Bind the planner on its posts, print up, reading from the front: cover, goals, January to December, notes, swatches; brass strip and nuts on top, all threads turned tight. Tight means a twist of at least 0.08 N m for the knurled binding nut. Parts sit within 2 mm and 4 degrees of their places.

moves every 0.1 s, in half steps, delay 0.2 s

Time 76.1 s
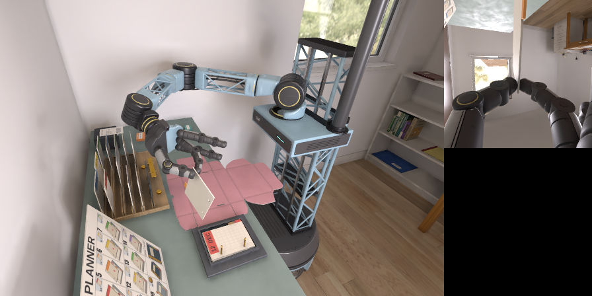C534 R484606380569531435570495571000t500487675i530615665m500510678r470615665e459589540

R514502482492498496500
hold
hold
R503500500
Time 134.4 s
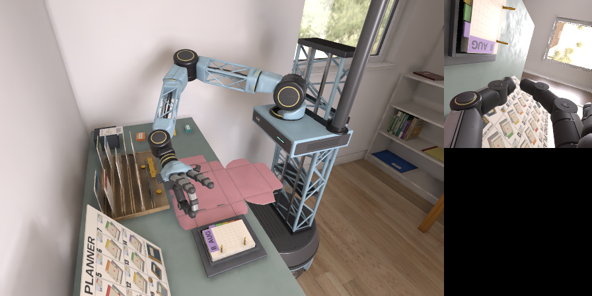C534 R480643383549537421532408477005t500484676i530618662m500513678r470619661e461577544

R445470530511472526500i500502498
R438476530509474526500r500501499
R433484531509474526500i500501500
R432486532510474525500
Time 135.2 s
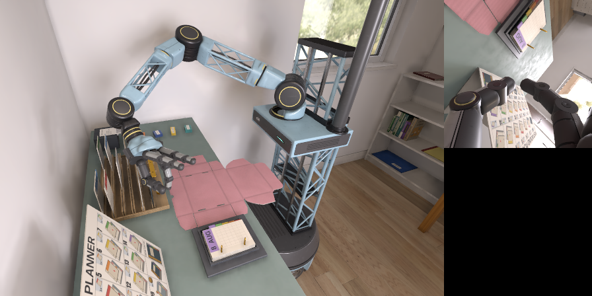C534 R455633397554566449571431486007t500484676i530625657m500514678r470625657e465551532

R432488532511474526500
R432488532511474526500
R431486535510474527500
R433486533510474527500
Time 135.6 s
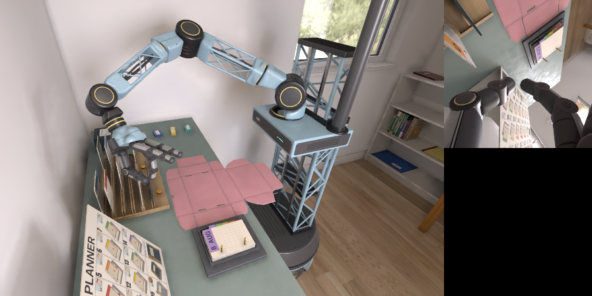C534 R440630404549579463584446497007t500484676i530625657m500514678r470625657e466546525

R433488533510474527500
R433490533511474526500
R433490533511474526500e503492476
R431488535511474529500e500496483
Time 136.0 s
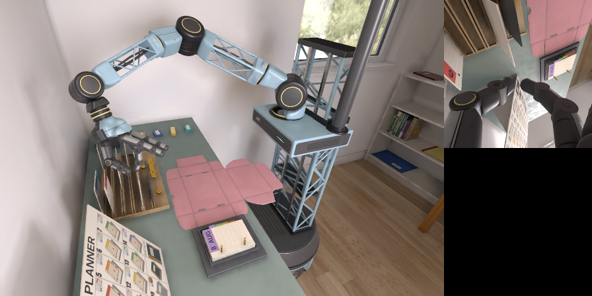C534 R425627412538589477592463512007t500484676i530625657m500514678r470625657e467542519

R427492532511474529500
R424498528510476527500
R416512516507478524500
R410528508507482520500
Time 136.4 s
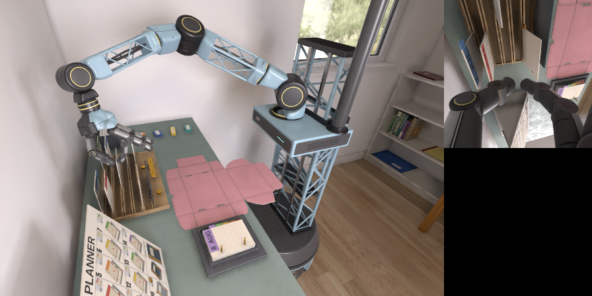C534 R408624420521597491594482530007t500484676i530625657m500514678r470625657e467540513

R425538495
R446538487502498506500
R471524491
R490510497
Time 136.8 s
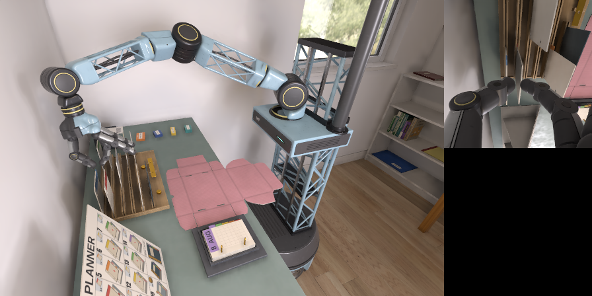C534 R392630420514599495592489537007t500484676i530625657m500514678r470625657e464548504

R498502501501500502500
R500502500
hold
hold
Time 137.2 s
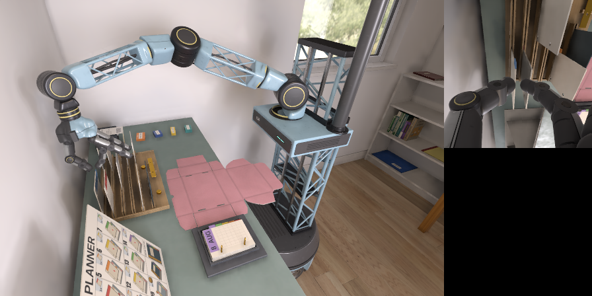C534 R391631419513599496592489537007t500484676i530625657m500514678r470625657e464549503

hold
R500516500
R498530501
R497538500
R499536498
